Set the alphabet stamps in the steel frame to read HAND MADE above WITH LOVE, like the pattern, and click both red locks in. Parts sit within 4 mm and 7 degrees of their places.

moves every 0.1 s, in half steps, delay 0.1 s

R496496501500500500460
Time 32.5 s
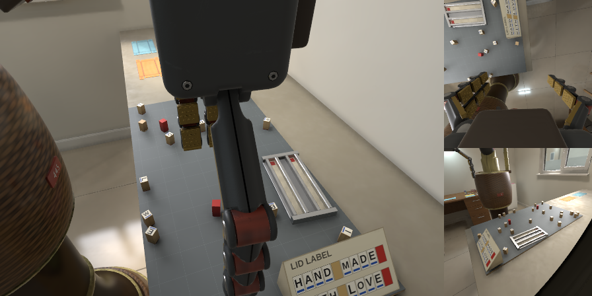C541 R500543284500600500520500402132e429399310

R498498513500498500460
R500500532500496500460
R502506565500494500500
R505512598499490498500
R507516623499486498460
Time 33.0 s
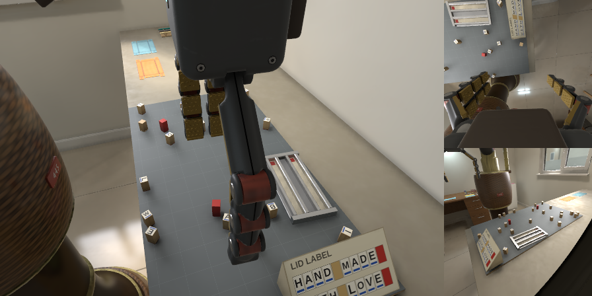C541 R500544293499600500523500403128e430399312

R508518631500484500460
R508518631502482499460
R508520631502482499460
R508518631502482499460
R508520631502480499460
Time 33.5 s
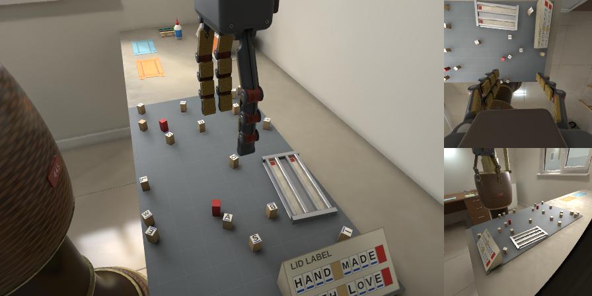C541 R503550328500600498538498408080e434401329

R508520631504480501460
R508524631504480501460
R510522630504478499461
R509524628502478499500
R509524628502478499500
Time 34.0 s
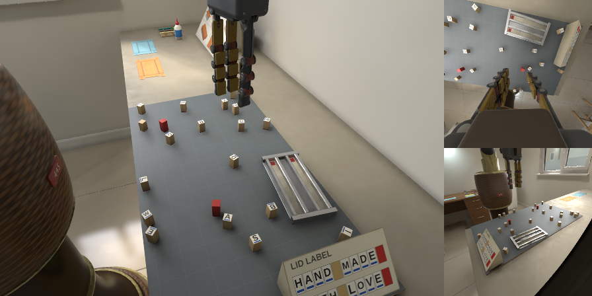C541 R506555358500600499553499415039e439405341

R506526627503478501500
R508526626504478501500
R510526626504478499500
R510528626504478499500
R508528626502478499500
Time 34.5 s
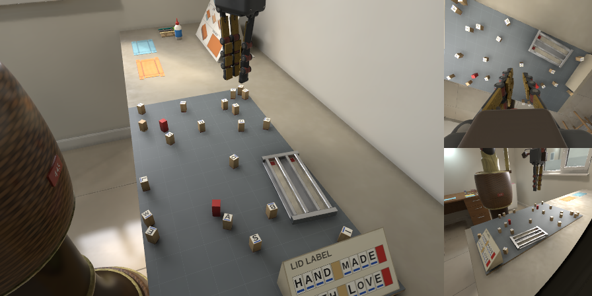C541 R509563391500600499568499426023e444414359

R510530626502478499500
R510532626504478499500
R509534624504478499500
R509536622504480499500
R508538620502480499500
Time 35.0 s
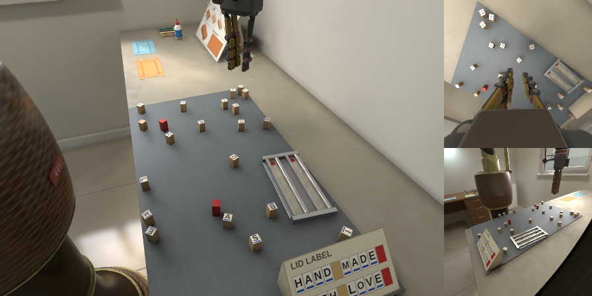C541 R511571423500600499580499440023e449427377

R510542619502480499500
R512544619502480499500
R511548615504482499500
R509552611504482499500
R508558607504482499500
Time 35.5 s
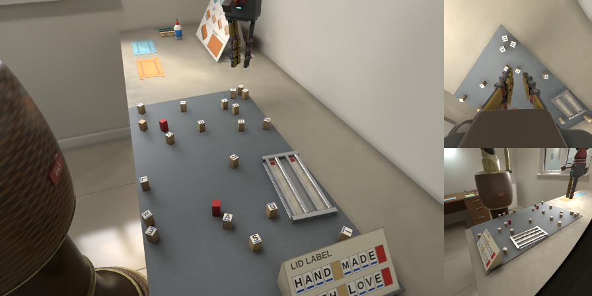C541 R514583454500600499589500454023e452447395

R508566597502484499500
R506572585502486499500
R505572562504488499500
R503564539504490499500
R502548516
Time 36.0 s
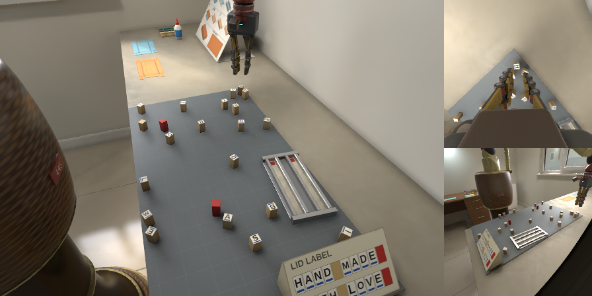C541 R516601475499600499594500466023e454475408

R499530504504496499500
R499514498
hold
hold
hold
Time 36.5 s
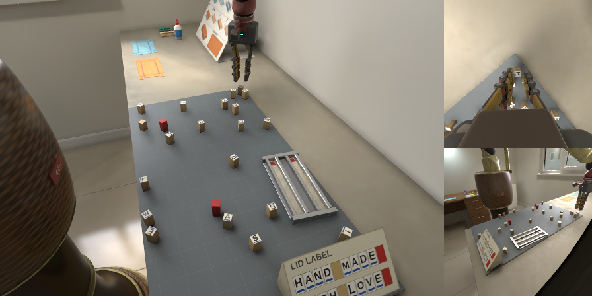C541 R516607477500600500595500468023e454484409

hold
hold
R496494495
R495492493
hold
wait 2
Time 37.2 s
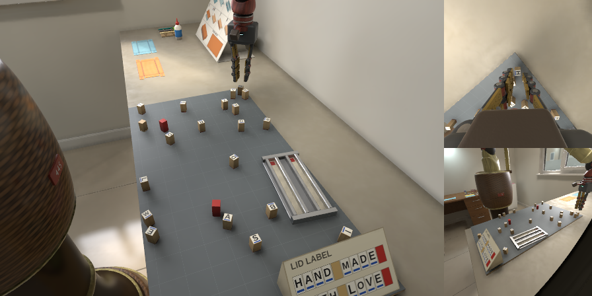C541 R516607477500600500595500468023e454483409

R497504497
R495514498499498498500
R495522498
R497522499
R499520496
R499516496500500500491
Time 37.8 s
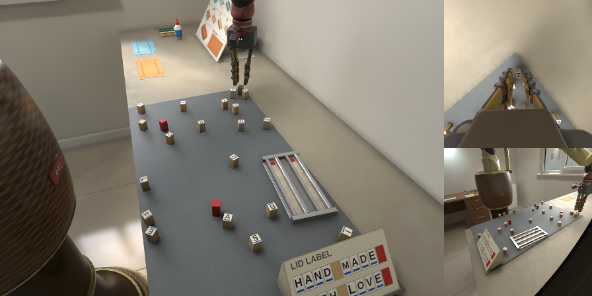C541 R516612477500600500595500469023e454488410

R496510495
R496506495
R497500497
hold
hold
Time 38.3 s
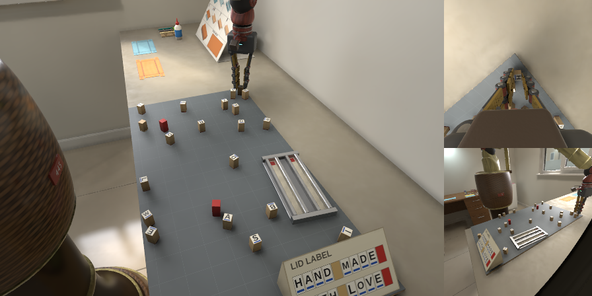C541 R516615477500600499595500469018e454490410

hold
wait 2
R497480497
R496462495
R499430492502504499500
R500412481500512500500
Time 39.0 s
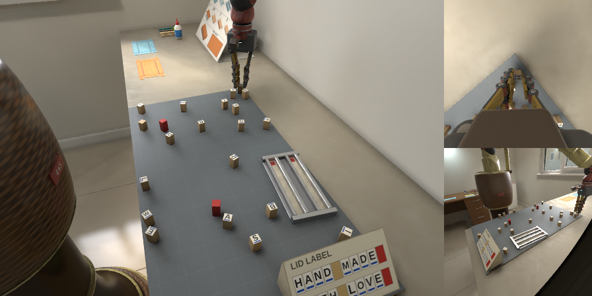C541 R516612477500600500595500469017e454487410

R509414446500528500500
R514434408499544503500
R520462376501556502500
R524476369501564502500
R525490364499568503500
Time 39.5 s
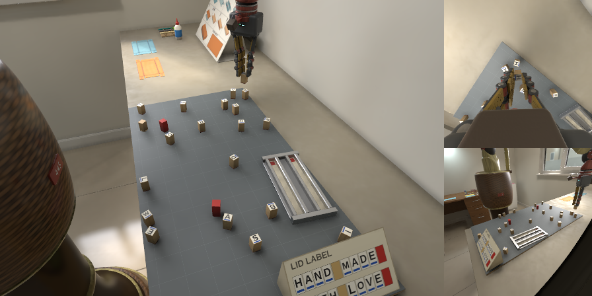C541 R519596461501600501583500444017e456464401

R525494366498570501500
R523496367498572501500
R521496367498576501500
R522494369498576501500
R521496367498576501500
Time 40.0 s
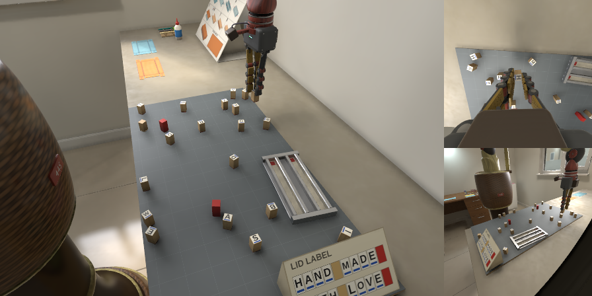C541 R525595428500600501534501406017e462452384

R525496371498576501500
R523496371498578501500
R525496371499576498500
R521496367499576498500
R523496367500576500500
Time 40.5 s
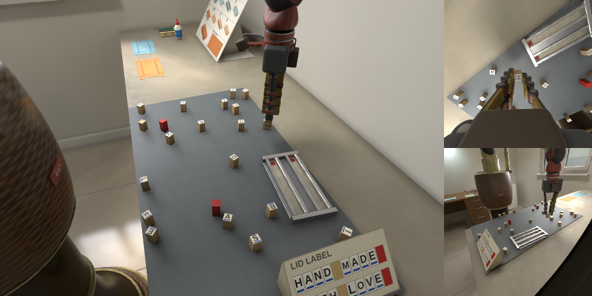C541 R531595396500600500468500405017e467446367

R524494369498574501500
R524498369498570501500
R524500369498568501500
R523506371498564501500
R522512380497556499500
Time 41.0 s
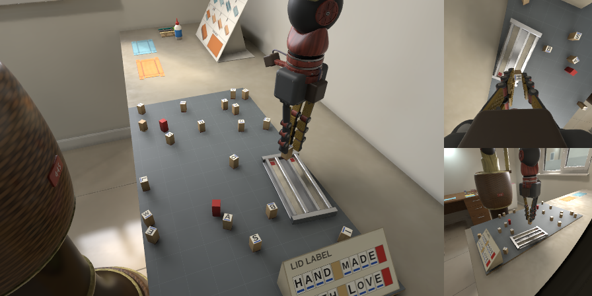C541 R537595363500600501418500443017e472444348

R515524404499544498500
R512530430499532498500
R506528462497520499500
R503518484497512499500
R497508499
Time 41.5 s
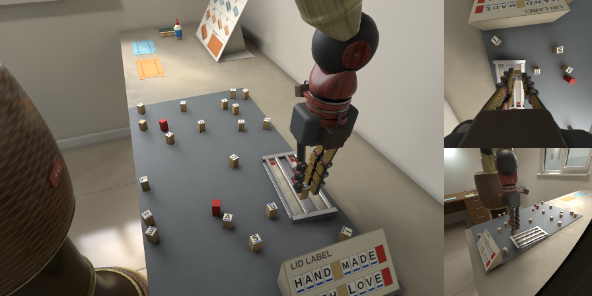C541 R541602341500600500403500476017e476449335

hold
hold
hold
hold
hold
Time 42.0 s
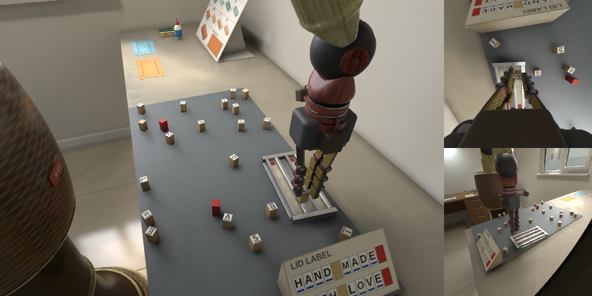C541 R541603341500600500402500478017e476450336

hold
R499498503
hold
hold
R500496500
hold
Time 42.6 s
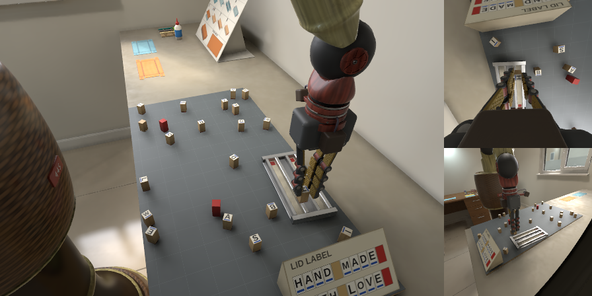C541 R542603341500600500403500478017e476450336

hold
R497508497
R494520496
R494528496
R499526498
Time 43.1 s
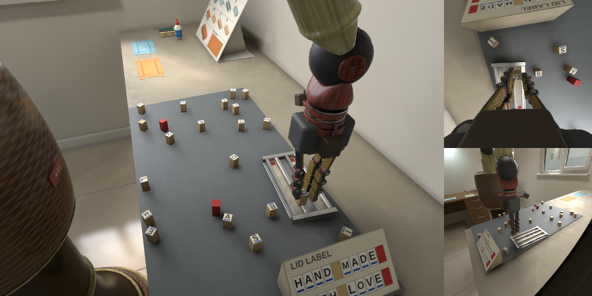C541 R541606341500600500403500478017e477452336

R499522498
R497518499
R497512499
R497512497
R499508496
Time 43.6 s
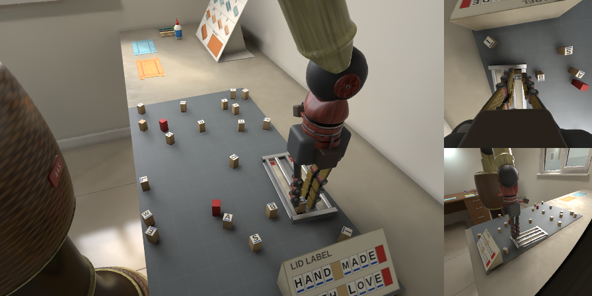C541 R541612341500600500402500478017e479457336

R501504496
R499500498
hold
R497498499
hold
hold
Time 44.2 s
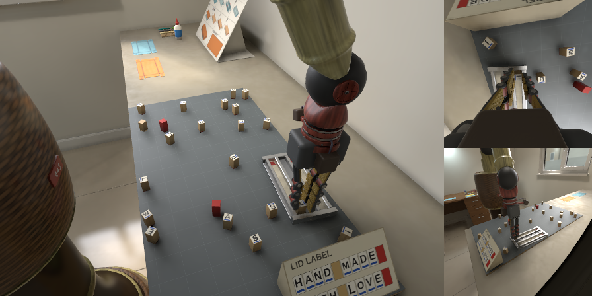C541 R541613340500600500403500478017e479458335

R498496501500500500510
hold
hold
hold
hold
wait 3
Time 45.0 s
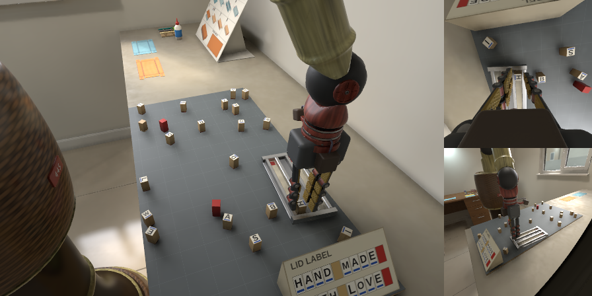C541 R542613340500600500403500478028e479458335

hold
R497480499
R497466499500496500500
R493456498500476500500
R483460495500452500500
R476468493500434500500
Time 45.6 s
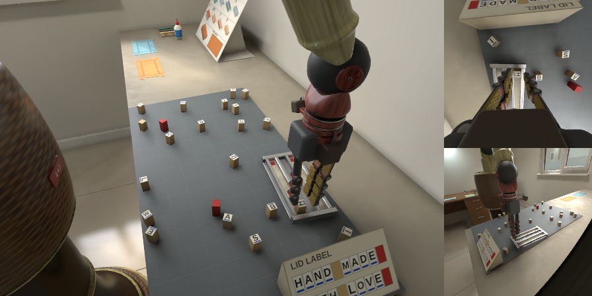C541 R541608340500600500405500468028e478454335

R473480495500426500500
R468490494501422502500
R470492493501422502500
R470492493500422500500
R471494495498422501500
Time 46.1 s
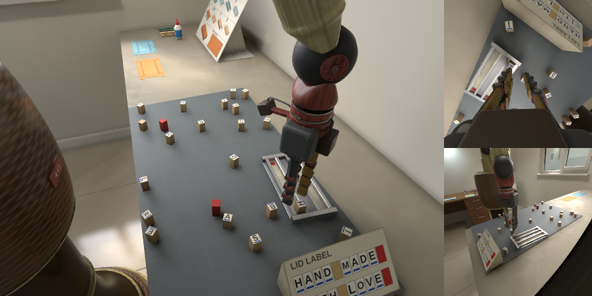C541 R534604339500600500444500417028e474448334

R471494495498420501500
R473496495500420500500
R475496494500422500500
R475496494500422500500
R473496495500422500500
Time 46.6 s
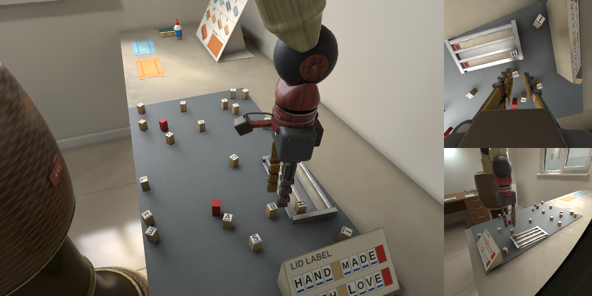C541 R528603338501600500510500401028e472444334

R473496495500422500500
R475496494500422500500
R473498495498420501500
R476496493498420501500
R475496496500422500500
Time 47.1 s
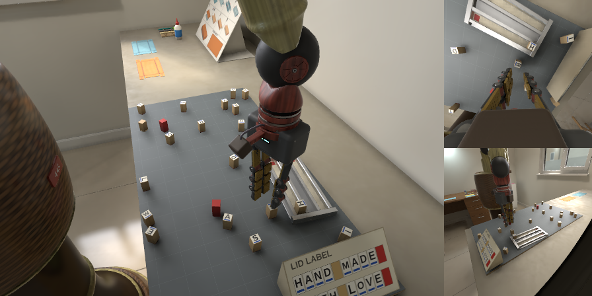C541 R522603336500600500571500430028e470442333

R475498494500422500500
R473498495500422500500
R473496495500422500500
R475496496500422500500
R475498494500422500500
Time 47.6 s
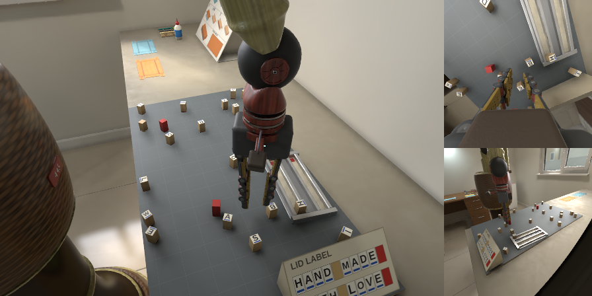C541 R516603335501600500600499491028e468440333

R473500495498422501500
R473498495500420500500
R473498495500420500500
R470500493500422500500
R468502494500422500500
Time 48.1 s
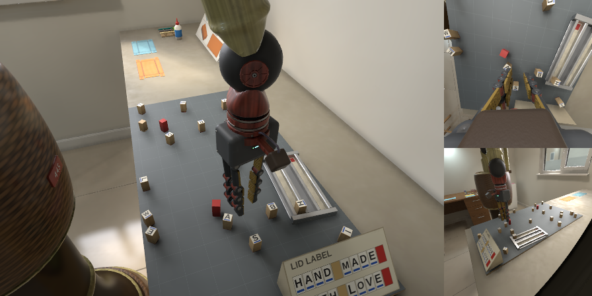C541 R509604334500600500583500556028e466438332

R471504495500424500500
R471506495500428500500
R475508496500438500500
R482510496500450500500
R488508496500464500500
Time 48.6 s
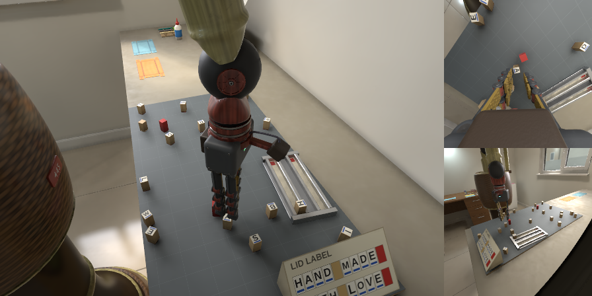C541 R503606333500600500532500595028e465438331

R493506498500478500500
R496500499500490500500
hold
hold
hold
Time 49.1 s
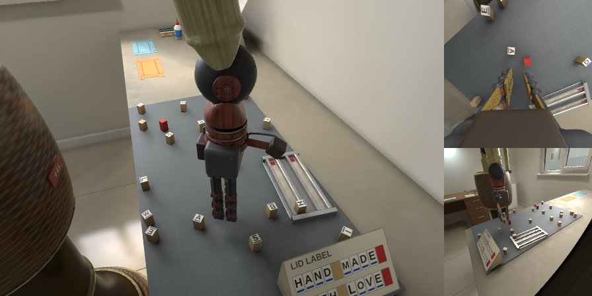C541 R502607333500600500522500598028e465439331

R499498498
R500498500
R499488504
R499474515
R500464549500498500500
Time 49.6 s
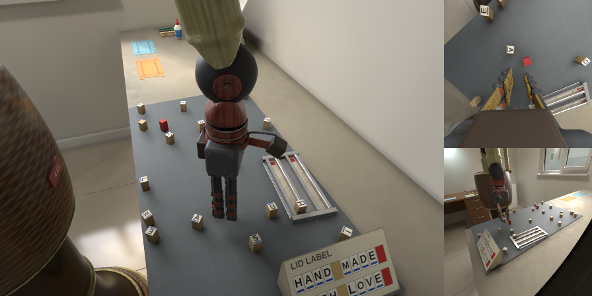C541 R502606333500600500522500598028e465439331

R501466587
R502476616500498500500
R504488626500496500500
R505494630
R505496630500496500500
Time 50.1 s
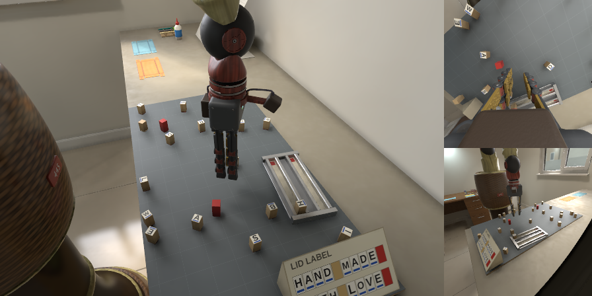C541 R503601358500600499520501598028e461435346

R503496628502496499500
R503498628
R504498628503496501500
R507496629503496501500
R504496628503496501500
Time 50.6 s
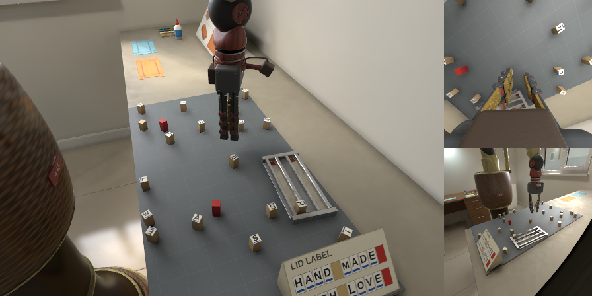C541 R505601391500600499517501599028e459439366

R504496628504496499500
R504498626
R504496628502496499500
R504496628502496499500
R507496629502496499500
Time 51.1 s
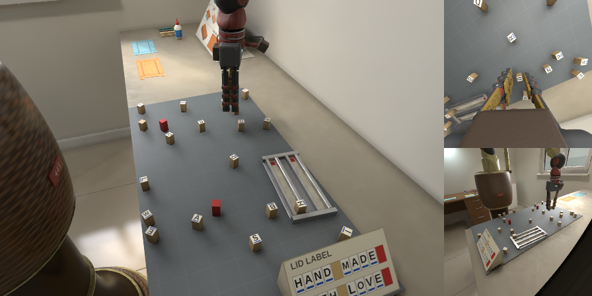C541 R506601424500600499513501599028e455446384

R506498627502496499500
R504498626
R502500622504496499500
R503506618
R503516599
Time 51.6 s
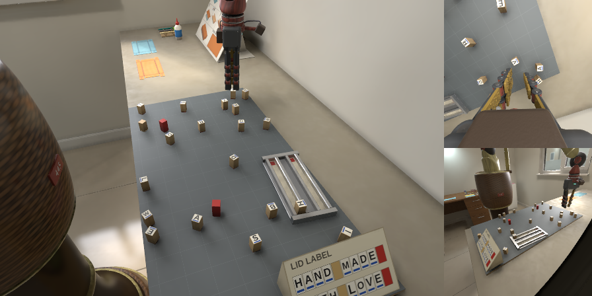C541 R508602459500600499510501599028e452462402

R503524575502498499500
R502524542
R502518516
R500508500
R499500496
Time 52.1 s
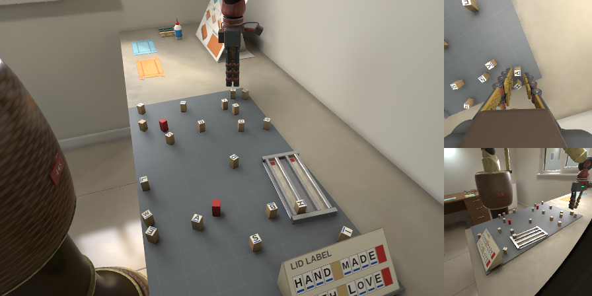C541 R508607471500600499509501600028e451473408

hold
hold
hold
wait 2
R498494494
Re511512507
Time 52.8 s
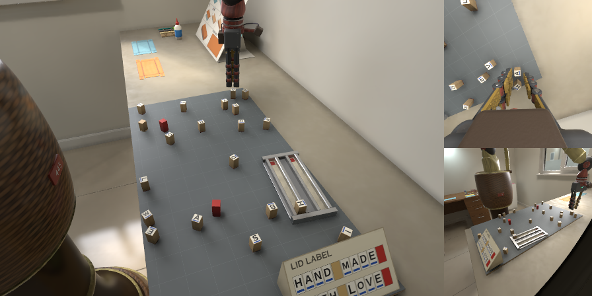C541 R508608470500600500509500600028e451473408

hold
hold
R499496496
hold
R499498496
R497506497
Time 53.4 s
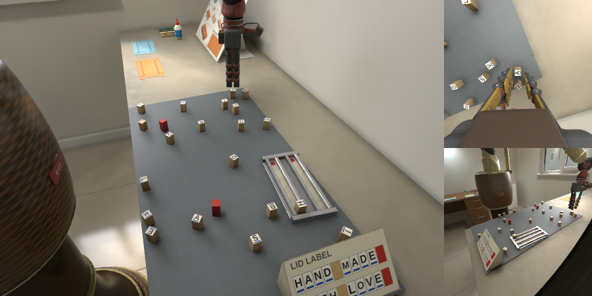C541 R509607470500600500509500600028e452473408

R497514497
R497520497
R497520499
R499518498
R497514497500500500486
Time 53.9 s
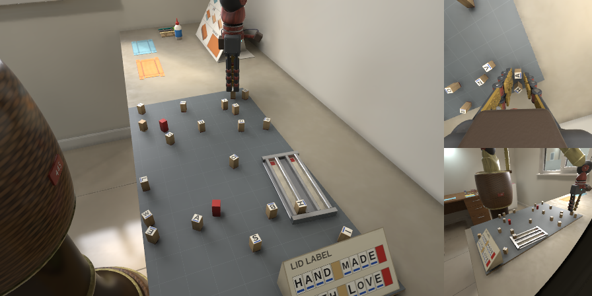C541 R508613470500600500509500600028e452477409

R499510496
R499502498
hold
R497496497
hold
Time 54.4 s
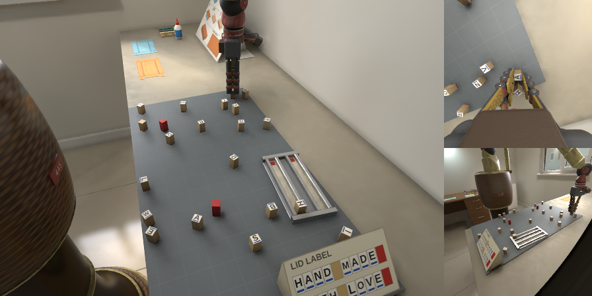C541 R508615470500600499509501600018e452479409

hold
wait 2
R499482496
R499462496
R500430494502502499500
R500410481500506500500
